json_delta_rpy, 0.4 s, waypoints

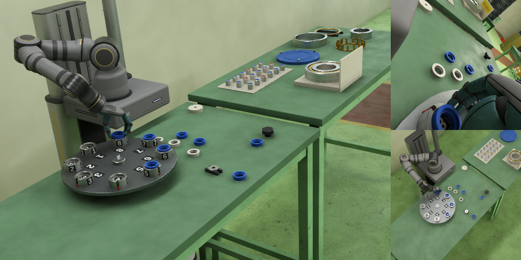R 256 -161 88, 0 0 -100, 56 83 0, 36, tips 13 12 105, 20 62 105, 6 61 105. Base. Camera 1504 -1183 783, -61 68 -41, 77 63 -9

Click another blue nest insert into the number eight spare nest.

{"arm": {"position": {"x": -1.8, "y": -1.3, "z": 9.4}, "rotation": {"roll": 0.0, "pitch": 0.1, "yaw": 0.0}, "grip": 0.56, "thumb": {"thumb_x": 0.0, "thumb_y": -4.6, "thumb_z": 0.0}, "index": {"index_x": 0.0, "index_y": 6.1, "index_z": 0.0}, "middle": {"middle_x": 0.0, "middle_y": 7.6, "middle_z": 0.4}}, "base": {"forward": 0.0, "left": -0.1, "turn_left": 0.0}}
